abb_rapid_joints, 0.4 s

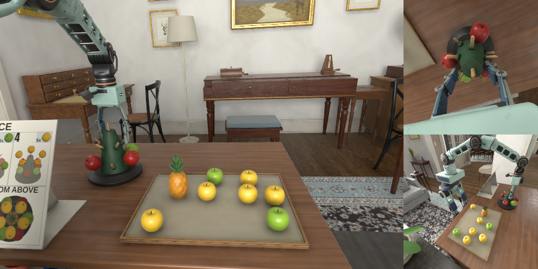R joints 1 64 15 55 -15 61 16, 700 65 134, 4 1 -100, 7 100 2, 75. Torso joints 422. Base. Camera -77 -361 417, 93 14 -33, 14 -99 -5
MoveAbsJ [1.4,64.1,14.8,54.5,-14.6,60.8,16.3], vmax, fine, tool0;
g_MoveTo 75.2;
Set_torso [421.8];
Set_base [0.0,0.0,0.0];

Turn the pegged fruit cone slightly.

MoveAbsJ [-0.4,62.6,12.4,56.0,-12.6,60.5,26.6], vmax, fine, tool0;
g_MoveTo 89.7;
